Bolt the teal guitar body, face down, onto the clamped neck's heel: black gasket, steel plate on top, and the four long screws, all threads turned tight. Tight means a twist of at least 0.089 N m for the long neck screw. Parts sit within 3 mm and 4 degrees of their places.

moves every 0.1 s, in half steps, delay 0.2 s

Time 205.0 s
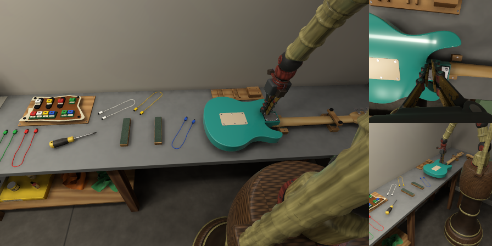C552 R605681419500600500599500513007e599523363

hold
hold
hold
hold
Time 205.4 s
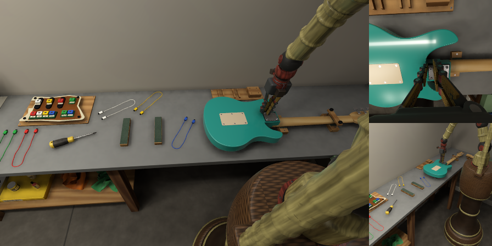C552 R605681419499600501600501508015e599523363

R500498498500492500500
R499494494500450500500
R498492491500404500500
R498492491500382500500
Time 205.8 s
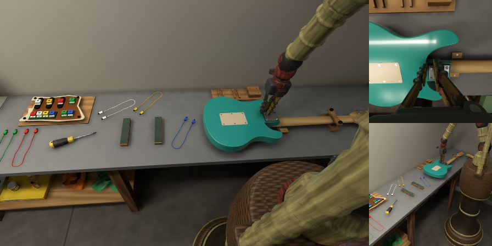C552 R605681419500600500599500514018e599523363

R499496494502378500500
R499496494502378500500
R499498494500378500500
R499498494500378500500
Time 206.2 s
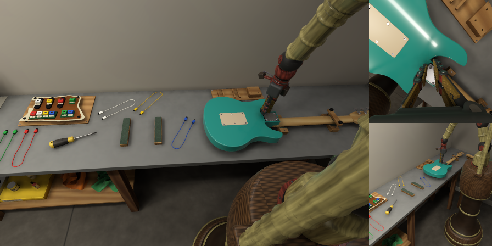C552 R605680417500600501554500584018e599522362

R501498494500378500500
R503496494500378500500
R503496494500378500500
R503498494500378500500
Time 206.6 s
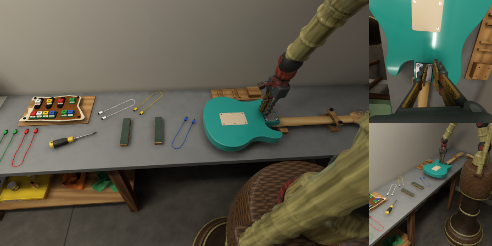C552 R605680417500600501468499595018e599522362

R503498494500378500500
R505496497500378500500
R504496499500378500500
R504496499500378500500
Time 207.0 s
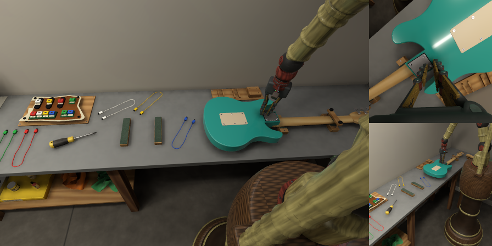C552 R605680416500600500406500535018e599522362

R504498499500378500500
R504498501502378500500
R502498500502376500500
R502496500500376500500
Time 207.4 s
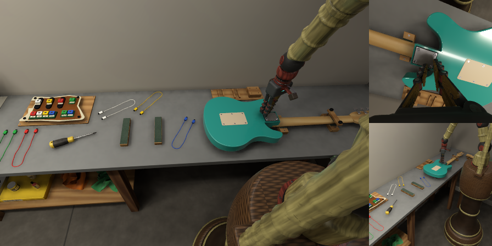C552 R606680416500600500409500458018e599522362

R502496502500378500500
R500496502500378500500
R500498500500378500500
R500498502502378500500
